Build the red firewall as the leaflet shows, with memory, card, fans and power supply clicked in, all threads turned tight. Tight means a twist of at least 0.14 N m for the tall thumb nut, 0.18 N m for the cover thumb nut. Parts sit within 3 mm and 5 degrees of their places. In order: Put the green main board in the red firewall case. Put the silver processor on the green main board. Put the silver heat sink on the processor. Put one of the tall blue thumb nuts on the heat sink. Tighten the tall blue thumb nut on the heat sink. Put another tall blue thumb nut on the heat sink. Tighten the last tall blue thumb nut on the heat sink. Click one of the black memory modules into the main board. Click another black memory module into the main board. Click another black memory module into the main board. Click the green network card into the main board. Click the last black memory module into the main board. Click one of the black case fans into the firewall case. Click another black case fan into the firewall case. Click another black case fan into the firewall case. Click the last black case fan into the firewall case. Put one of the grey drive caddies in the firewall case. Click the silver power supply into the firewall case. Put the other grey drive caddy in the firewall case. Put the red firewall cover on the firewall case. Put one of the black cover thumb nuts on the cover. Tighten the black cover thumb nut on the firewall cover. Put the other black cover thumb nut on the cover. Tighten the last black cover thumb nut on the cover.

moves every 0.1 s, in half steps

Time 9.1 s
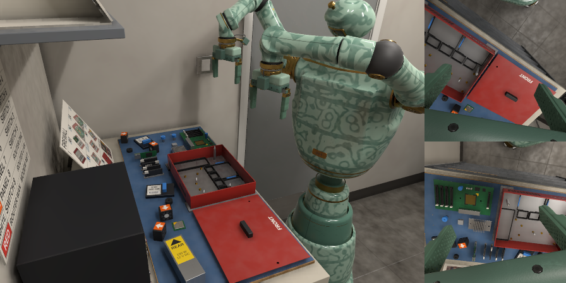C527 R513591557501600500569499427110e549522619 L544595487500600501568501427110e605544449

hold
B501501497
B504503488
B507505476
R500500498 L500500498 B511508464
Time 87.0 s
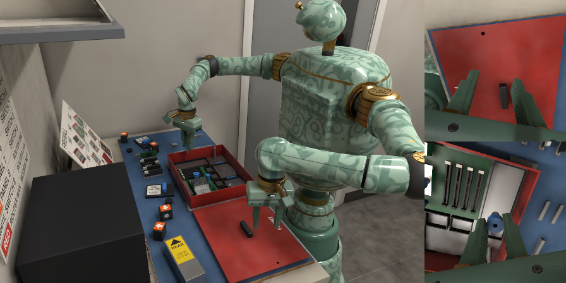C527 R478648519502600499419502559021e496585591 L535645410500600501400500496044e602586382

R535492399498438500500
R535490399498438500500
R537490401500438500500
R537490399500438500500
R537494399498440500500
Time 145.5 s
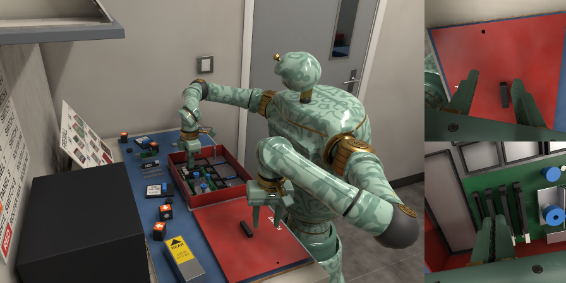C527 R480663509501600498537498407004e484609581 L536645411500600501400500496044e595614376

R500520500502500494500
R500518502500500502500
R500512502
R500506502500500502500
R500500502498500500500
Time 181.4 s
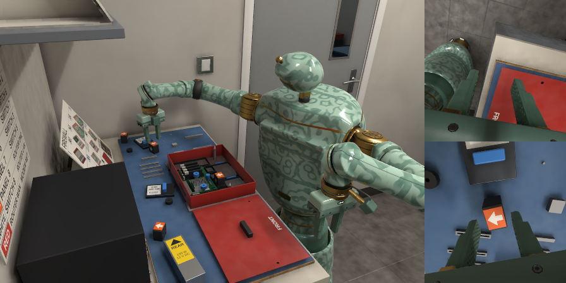C527 R436658555501600499574500568042e481617609 L573645404500600501408500461044e641614393

R502520498500498502500
R502530498
R500532500
R500526500
R500516500
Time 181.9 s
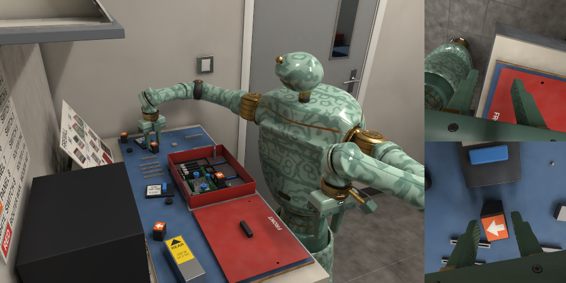C527 R436665555500600499573500568042e482618610 L573645404500600501408500461044e641614393

R502506500
hold
hold
R500498500500500500460
R500500500500500500460
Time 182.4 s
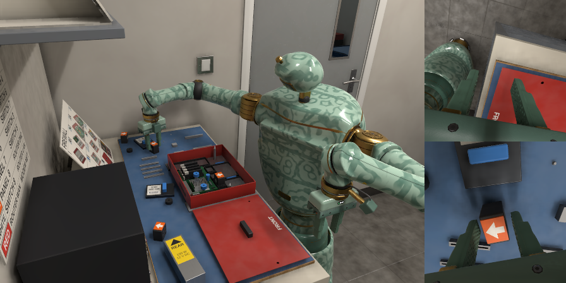C527 R436666554501600499573500568033e482618610 L573645404500600501408500461044e641614393

R500500500500500500467
hold
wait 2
R502486500
R502468500
R512446492500502500500
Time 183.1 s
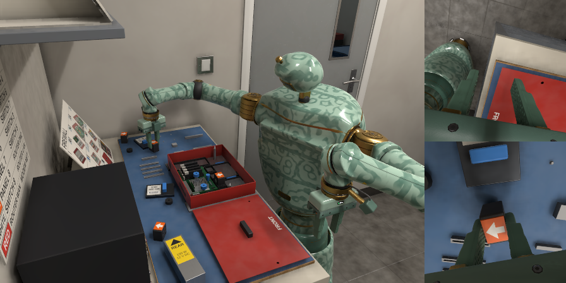C527 R436663554501600499573500568027e482618610 L573645404500600501408500461044e641614393

R527430481500504500500
R551438461500508500500
R571458446500512498500
R584478436500512498500
R590490432500514498500
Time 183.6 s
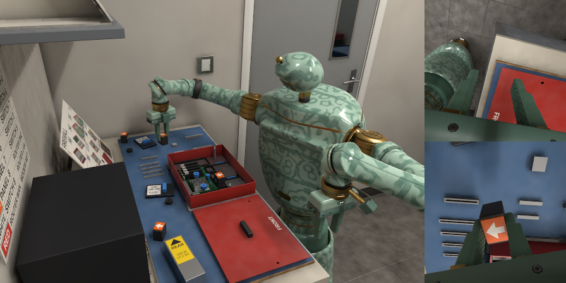C527 R451650543501600499578500562027e479615607 L573645404500600501408500461044e641613393

R592496432500514498500
R590498432498514498500e477482467
R590500432498514498500e475476459
R592500432500514498500e469474449
R592500432500514498500
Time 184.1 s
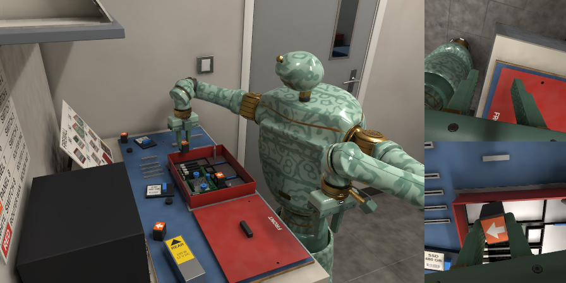C527 R475650526501600500586499551027e473610596 L573645404500600501408500461044e641613393

R590500432498514498500
R592500432498514498500
R590504434498514500500
R580522440500512498500
R565540452500510498500
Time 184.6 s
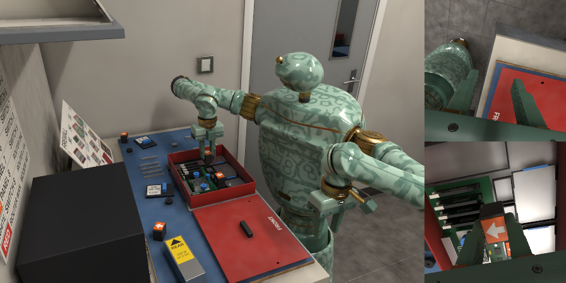C527 R498652509501600501592499540027e466603573 L573645404500600501408500461044e641614393

R541546473498506498500
R518540490
R506524498
hold
hold
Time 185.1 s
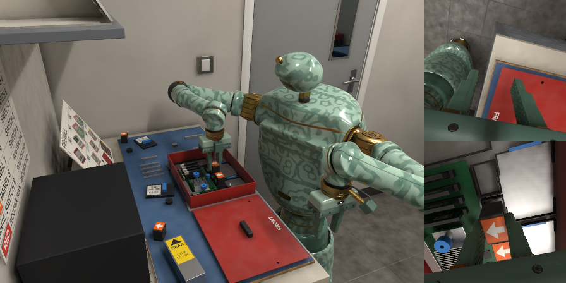C527 R503660505502600500593498538027e464606566 L573645404500600501408500461044e641614393

hold
hold
R500504502500502500500
R500508502
R500512502
R500514500
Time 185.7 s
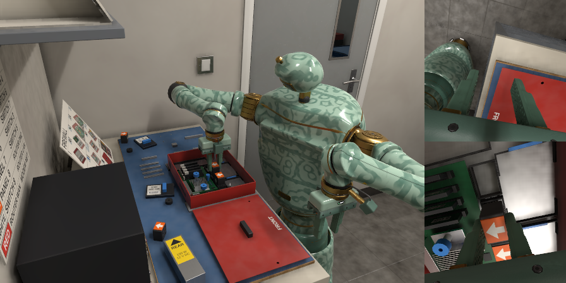C527 R503662505502600500593498537027e464607567 L573645404500600501408500461044e641614393

R500518500
R502522502
R502522502
R500522502
hold
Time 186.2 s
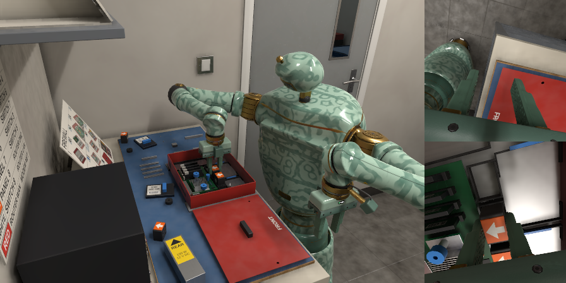C527 R503665505501600500593499537027e464609566 L573645404499600501408500461044e641613393

hold
R500512502
R500504502
R500498502
R500494502
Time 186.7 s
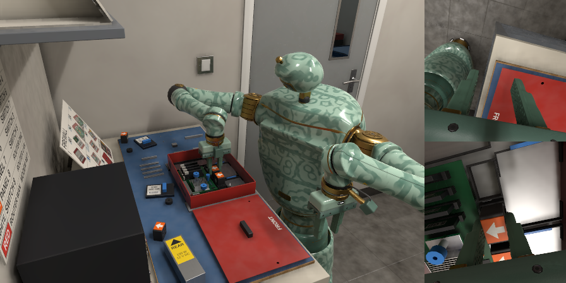C527 R503665505502600500593498537027e464609566 L573645404500600501408500461044e641614393

hold
hold
R500494502500500500510
R500494502500500500508
R500492502
R500480500
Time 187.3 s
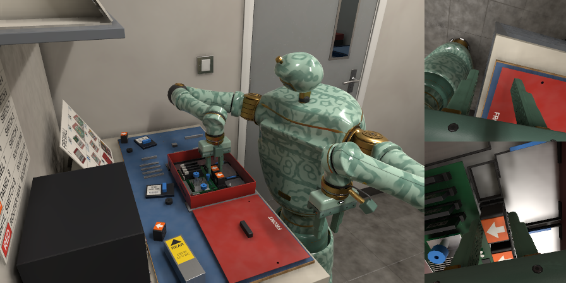C527 R503664505502600500593498537035e464609566 L573645404500600501408500461044e641614393

R496466504500506500500
R477458519500524500500
R453462537500546500507
R429476552500566498500
R414490562500580500500
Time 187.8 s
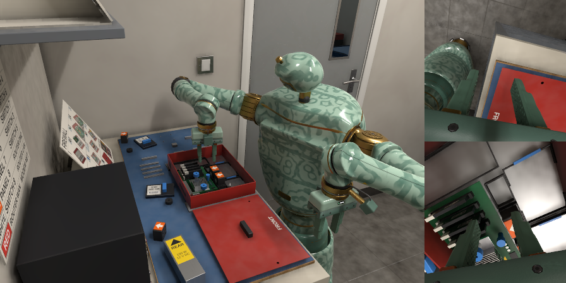C527 R493655512502600500600498506042e467605580 L573645404500600501408500461044e641614393

R408496566502586500500
R408498566502586500500
R408498566502586502500
R408498568502586502500
R408498568502588502500
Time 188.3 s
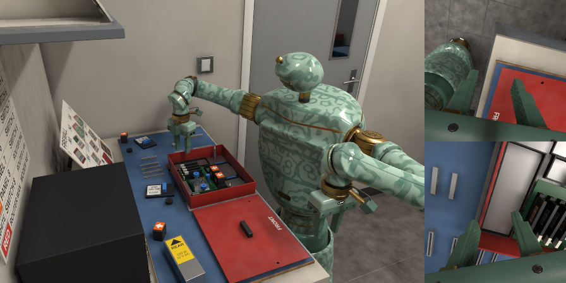C527 R469655529503600499574497433042e475611600 L573645404500600501408500461044e641614393

R406498566502588502500
R406496566502586500500
R408498566502586500500
R408498568502588502500
R406498568502586502500
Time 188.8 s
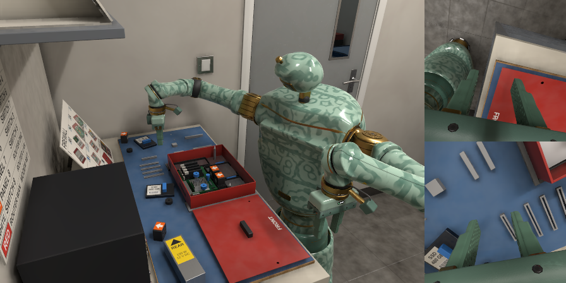C527 R444654546503600498502498400042e480614607 L573645404500600501408500461044e641614393

R406498566502586502500
R408498564502586502500
R406496566502586502500
R406496566502586502500
R406498566502588502500e477480463
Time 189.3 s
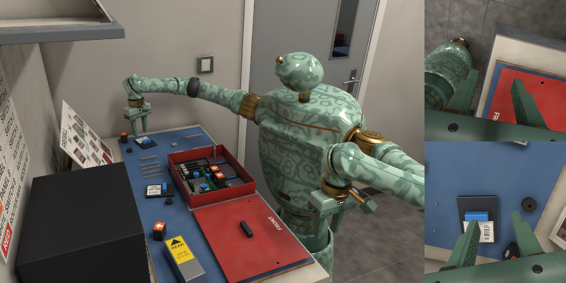C527 R418653564502600497430500429042e477613603 L573645404500600501408500461044e641614393

R408498564504586502500e471476451
R416500558504578502500e468476437
R427506548502566504500
R451518533502544504500
R476528517504522502500
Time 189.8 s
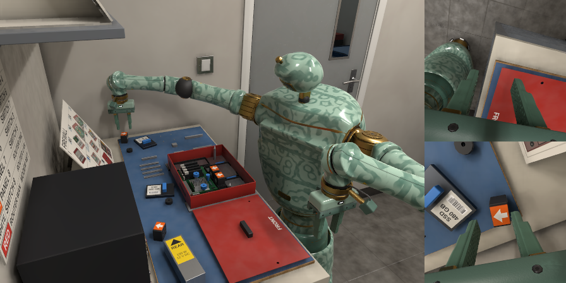C527 R398656578501600497401501486042e469608587 L573645404500600501408500461044e641614393

R492520506
hold
hold
hold
R500510500
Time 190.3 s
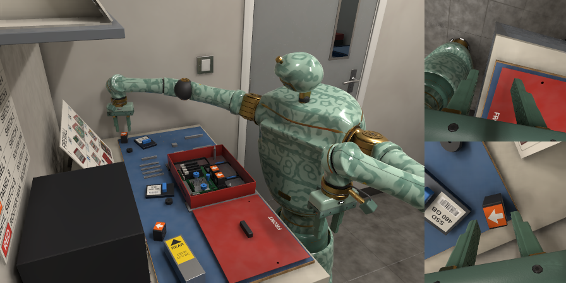C527 R397658578501600499401501489042e468609586 L573645404500600501408500461044e641614393

R500520500
R502528500498500500500
R502530500
R502524500
R500516500
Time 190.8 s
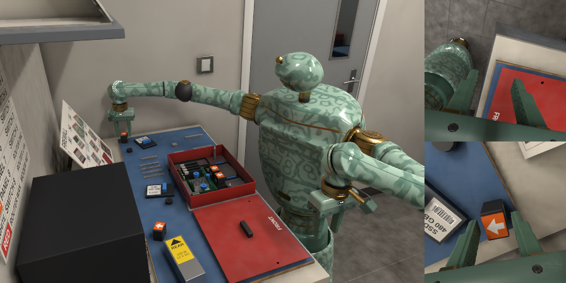C527 R397665578501600498401501489042e469612587 L573645404500600501408500461044e641614393

hold
hold
hold
R502500500500500500460
R502500500500500500460
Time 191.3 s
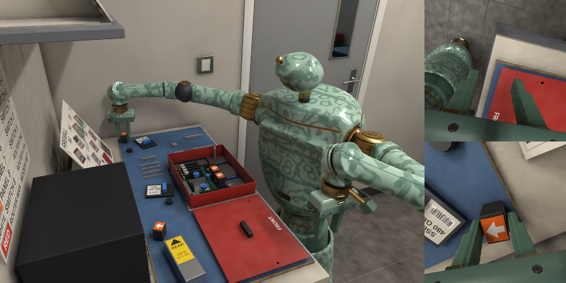C527 R397666578501600498401500489027e469612587 L573645404500600501408500461044e641614393

R500500500500500500467
hold
hold
hold
R500484502
R502466500500498502500
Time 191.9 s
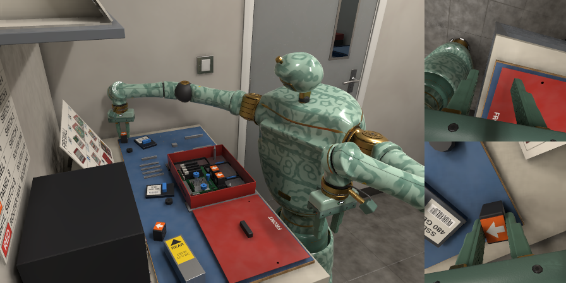C527 R397665578501600498401501489027e468612587 L573645404500600501408500461044e641614393

R510444490500490502500
R523430477500478500500
R541436453500460498500
R560454436500442498500
R570472424500430500500
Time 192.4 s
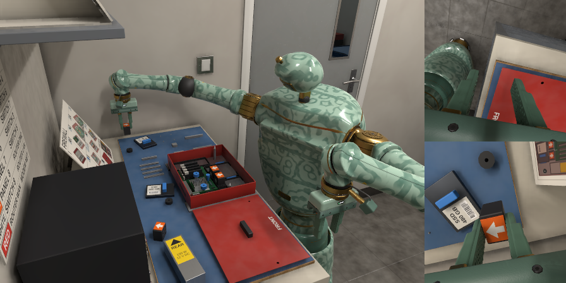C527 R405650569500600498408500461027e472608594 L573645404500600501408500461044e641614393

R574486418500426498500
R576496414500424498500e510500512
R576500414498424498500e504498504
R578500414498424498500e500496496
R576502416498424498500
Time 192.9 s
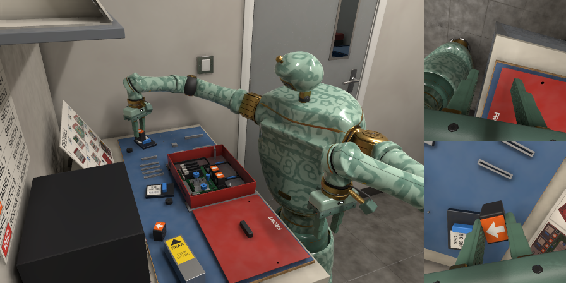C527 R426648546500600499455499411027e474609598 L573645404500600501408500461044e641614393

R576500414498424498500
R576500414500424498500
R578500412500422498500
R576500412500422498500
R576500414500424498500
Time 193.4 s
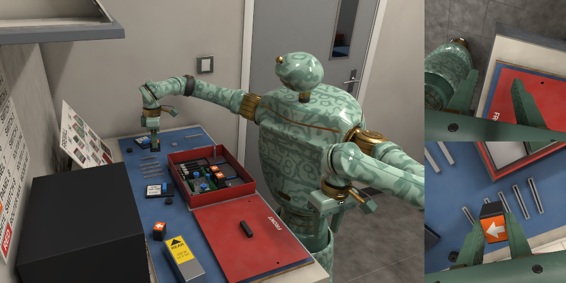C527 R446648524501600499524499403027e471607590 L573645404500600501408500461044e641613393

R576500414500424498500
R576500416500424498500
R576500416498424498500
R576500414498424498500
R576500414500424498500
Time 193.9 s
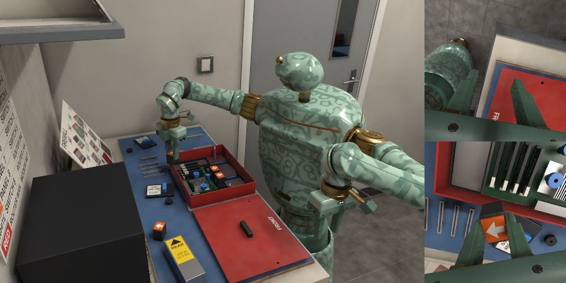C527 R466648501502600500581498442027e465604572 L573645404500600501408500461044e641613393

R574500414500424500500
R574500416498424500500
R576498416498426498500
R576498416498426498500
R574500416498426500500
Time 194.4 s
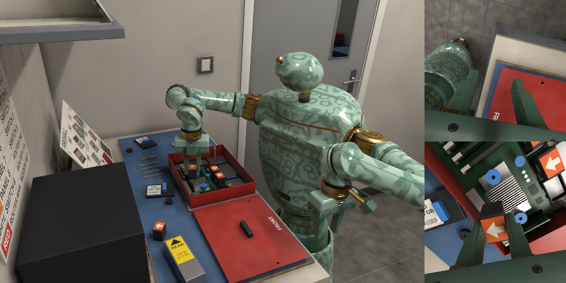C527 R486648479502600500600498509027e465604547 L573645404500600501408500461044e641613393

R574500416498424500500
R574498414500424500500
R574498416500426500500
R572498418498428500500
R568500424498432500500e548530411
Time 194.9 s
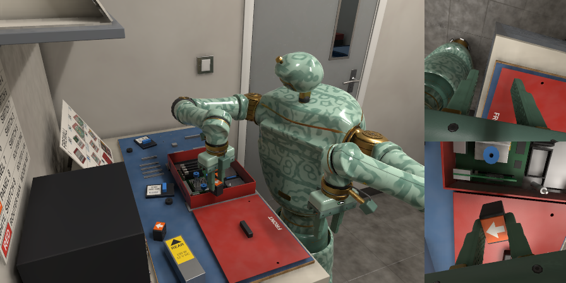C527 R506648456502600501570498571027e474608519 L573645404500600501408500461044e641613393

R552500441498446500500
R533500461498464500500
R517498480498484500500
hold
R500500500500500500500
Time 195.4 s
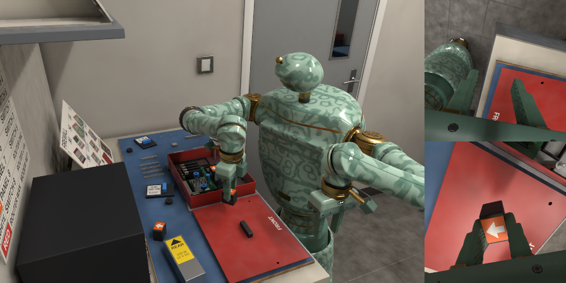C527 R514648446502600500547499588027e481612508 L573645404500600501408500461044e641614393

hold
hold
B499501494
B498502483
B496504470
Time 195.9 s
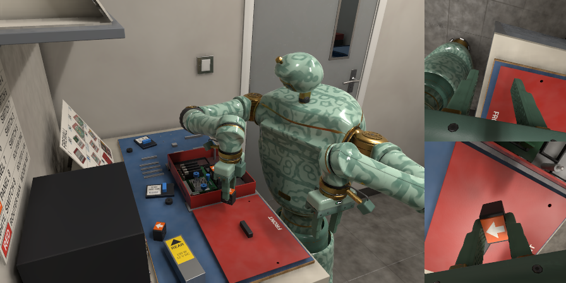C527 R513648448502600501549498587027e482612511 L571645404500600501407500463044e638614392

B494506458
B492508448
B491509440
B491509433
B490510427
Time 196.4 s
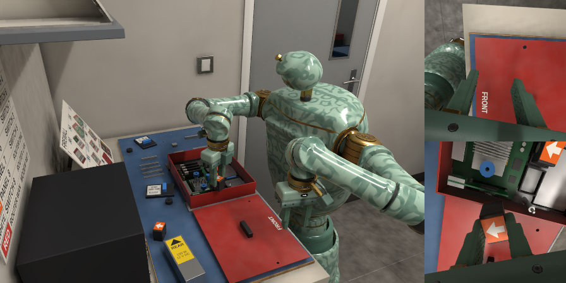C527 R504648467502600500565498576027e486612534 L552645412500600501402500482044e615614387

B490511423
B489512422
B489511423
B490510427
B491510432
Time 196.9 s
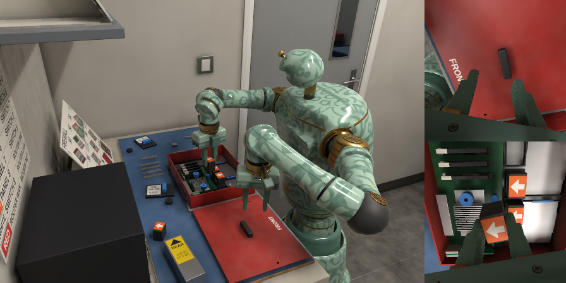C527 R498648496502600499584498554027e500612566 L528645430500600501401500511044e582614387

B491509438
B492508447
B494506457
B496504469
B498502481
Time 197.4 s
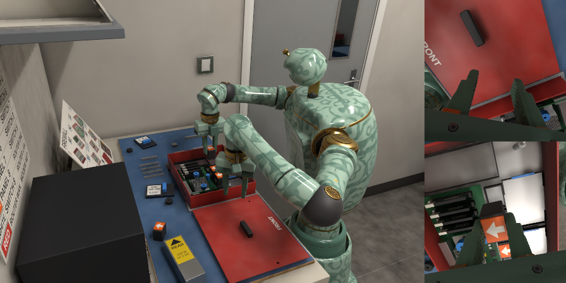C527 R498648515502600499593498538027e513612583 L516645444500600501404500529044e561614392

hold
R502498500
hold
hold
hold
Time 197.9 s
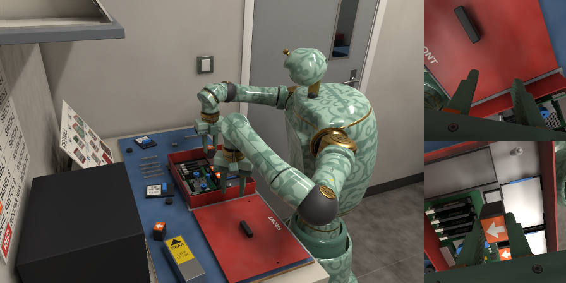C527 R498648516502600499593498537027e514612584 L515645445500600501405500530044e560614393

R500512498
R498528498500498500500
R500544498
R502550500
R502538500
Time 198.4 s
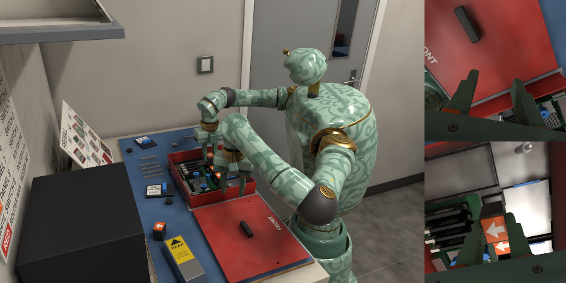C527 R498658516502600499593498537027e514618584 L515645445500600501405500530044e560614393

R500520500
R500506500
hold
hold
R502504500
R502508500500500502500
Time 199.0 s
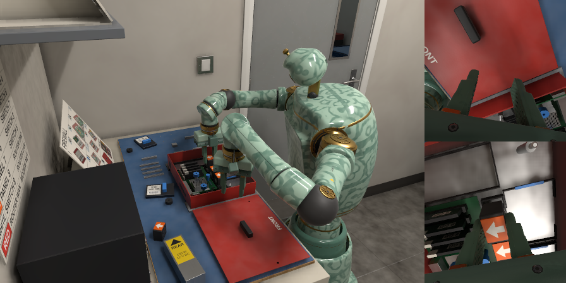C527 R498660516502600499593498537027e514621585 L515645445500600501405500530044e560614393

R502512500
R502514500
R500518500
R500522500
R502522502
